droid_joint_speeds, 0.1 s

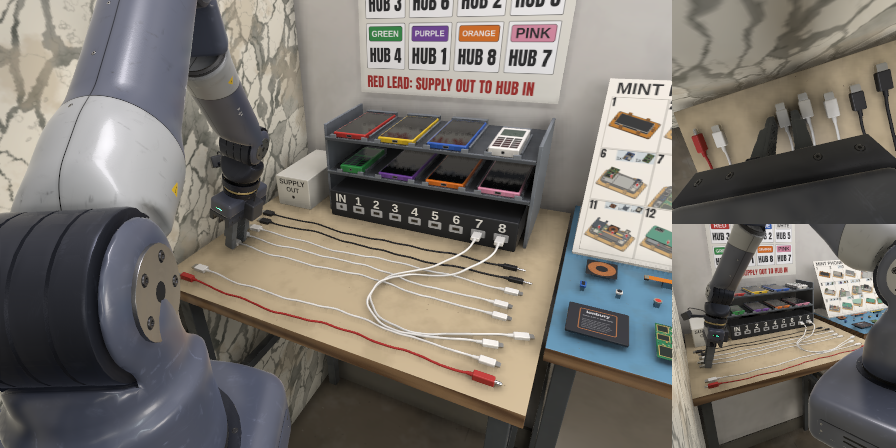R joints -3 61 77 27 37 -82, 596 87 14, 13 27 -95, 90 -43 0, 22. Torso joints 520. Base. Camera -161 -204 471, 87 10 -49, 7 -100 -7

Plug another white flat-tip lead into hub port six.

[0.00, 0.00, 0.00, 0.00, 0.00, 0.00, 0.98, 0.000, 0.000, 0.000, 0.00]
